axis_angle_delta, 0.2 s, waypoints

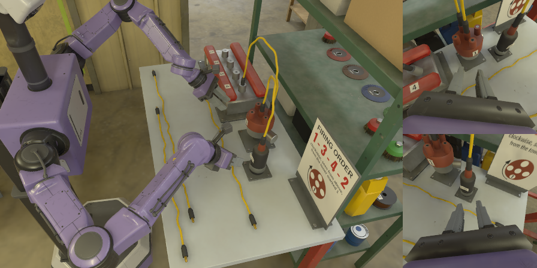R 609 -200 163, 65 29 -70, 58 -78 21, 30. L 624 59 173, 68 -23 -70, -50 -84 -21, 30. Base. Camera 416 -791 935, 10 68 -73, 99 -14 1

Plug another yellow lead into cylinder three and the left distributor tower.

right position: -3.0 -2.6 -1.3; rotation: -0.70 0.48 0.53 13.2
left position: -3.9 1.9 -1.5; rotation: 0.62 0.61 -0.50 13.1
base: 0.0 0.0 0.0
